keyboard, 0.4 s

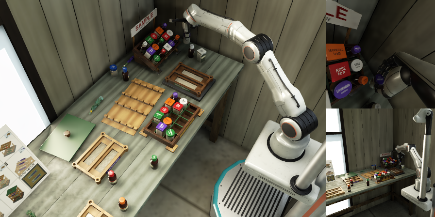R 132 1180 1496, 0 100 9, 4 -9 99, 32, tips 21 40 176, 34 93 178, 9 93 178, -14 59 80, -31 59 73. Base. Camera 1288, -1 78 62, 100 1 0

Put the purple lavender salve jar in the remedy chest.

> a1 r15 s2 x15 ring 0 1 -1
